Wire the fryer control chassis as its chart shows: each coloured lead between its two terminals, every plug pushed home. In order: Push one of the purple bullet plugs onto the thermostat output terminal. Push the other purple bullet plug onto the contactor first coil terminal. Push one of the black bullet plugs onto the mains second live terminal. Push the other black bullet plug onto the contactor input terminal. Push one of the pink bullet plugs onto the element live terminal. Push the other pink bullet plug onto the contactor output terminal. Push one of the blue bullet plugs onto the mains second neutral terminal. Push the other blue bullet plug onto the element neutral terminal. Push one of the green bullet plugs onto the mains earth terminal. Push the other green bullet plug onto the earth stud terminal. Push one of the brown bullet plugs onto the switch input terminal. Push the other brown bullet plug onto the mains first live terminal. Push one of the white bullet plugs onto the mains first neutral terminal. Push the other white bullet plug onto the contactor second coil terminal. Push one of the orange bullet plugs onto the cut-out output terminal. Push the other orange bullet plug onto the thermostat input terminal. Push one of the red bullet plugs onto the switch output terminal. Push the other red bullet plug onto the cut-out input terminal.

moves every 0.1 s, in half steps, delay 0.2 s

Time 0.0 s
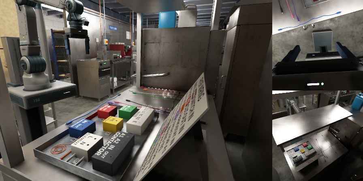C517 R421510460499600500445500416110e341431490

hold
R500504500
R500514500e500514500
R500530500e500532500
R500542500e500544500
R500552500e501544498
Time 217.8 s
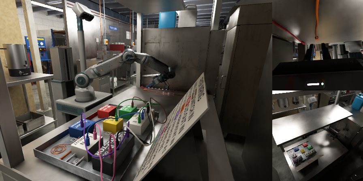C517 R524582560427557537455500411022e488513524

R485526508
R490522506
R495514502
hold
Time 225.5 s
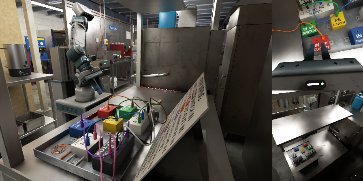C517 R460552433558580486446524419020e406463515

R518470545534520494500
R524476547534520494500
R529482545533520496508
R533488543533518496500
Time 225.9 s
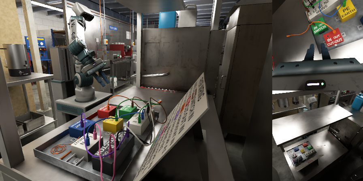C517 R464546442560580496437544437020e402462520

R537492543533518496500
R544500542532520498500
R549504541534520499500
R554510540533518501500
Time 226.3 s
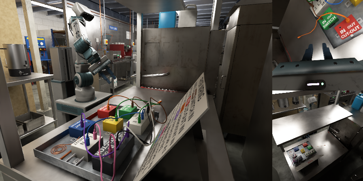C517 R473545451562579506430558459028e402462521

R559516538533518501500
R567522537532518502500
R570526534534518503500
R572532530534518503500
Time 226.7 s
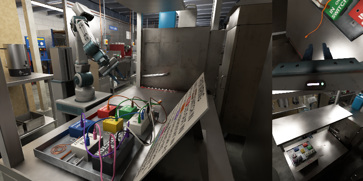C517 R484548458562577515426564481028e408462517

R573536529534520503500
R574536527533518505500
R573536524532518507500
R569536522532518507500
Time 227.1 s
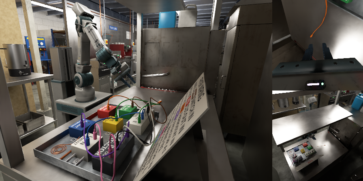C517 R502556465562574527422562510028e419465510

R566536521532518507500
R564534520533516509500
R561532521533516509500
R557532519533516509500
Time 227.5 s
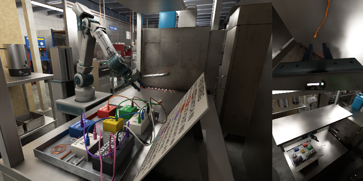C517 R514563469562570535421553532028e432469503

R553530519532516511500
R550528520531514513500e554532484
R548528521531514513500
R546528520531516513500
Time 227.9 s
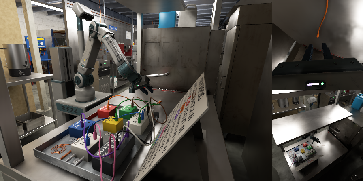C517 R526569473560566545422536552028e444475498

R543528521533516514500
R541528525532514516500
R537530525531512515500
R528528520523510511500
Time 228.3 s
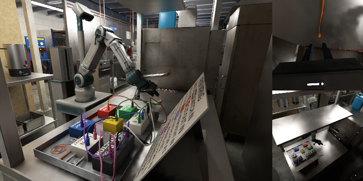C517 R535575478559561554426513566028e453483494

R517524515514506507500
R509514509507502503500
hold
hold
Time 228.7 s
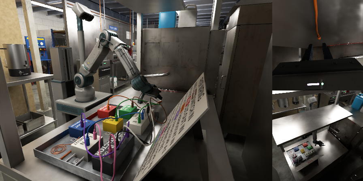C517 R540580481558557558429500570028e458487492

hold
hold
hold
R498498499
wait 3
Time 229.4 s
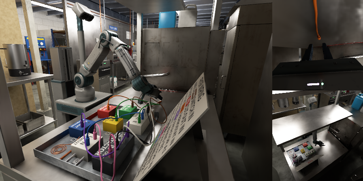C517 R540580481558557558429500570028e458487492

R507514512500500500494
R513526524500498500500
R514530527
R511526519500498500500
R507526512
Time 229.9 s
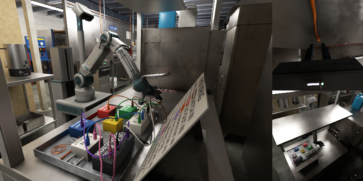C517 R542584485557557559428500570022e461489492

R507524508
R503514504
hold
hold
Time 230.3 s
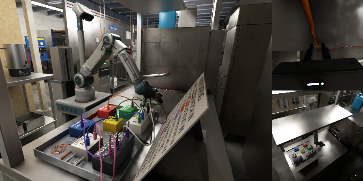C517 R543588486557557559428500569022e463491492

R502506501499500502478
hold
hold
hold
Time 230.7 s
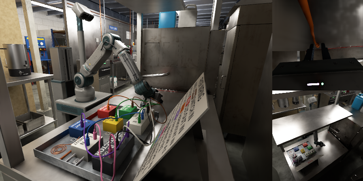C517 R543588487556557560427499569011e463491492

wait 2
R499482497494500499500
R491460491490498497500
R471450473478496496500
R454458453470496494500
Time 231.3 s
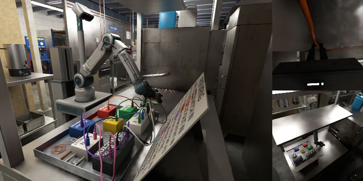C517 R543586486556559558427502569011e460488494

R446464442463494493500
R440466435462492495500
R438462435462490497500
R438458435461490499500
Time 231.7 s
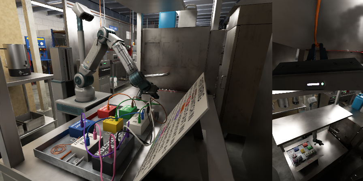C517 R533577476557568546425520563011e450479498

R437450434461490499500
R435444433462490501500
R435438433463490502500
R437434434465488503500
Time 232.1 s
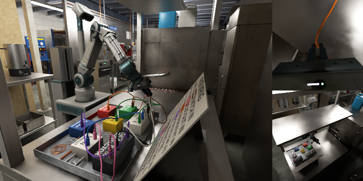C517 R519568462555578529421537549011e438472502

R438432432467488504500
R438430432467490504500
R438432432466490506500
R436434431467488508500
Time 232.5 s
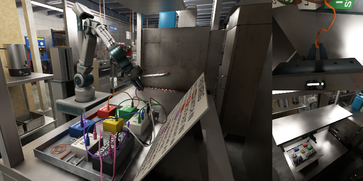C517 R506554448552585513417546532011e427467507

R433442427467488508500
R430448424467488508500
R429460421466486510500
R431474422465486512500
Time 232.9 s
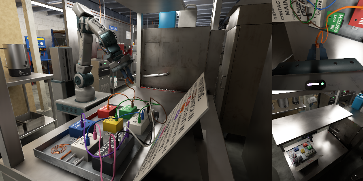C517 R491540433547588496413547513011e420465509

R433492423466486515500
R433506423465488516500
R436524422465488516500
R437538425467488517500
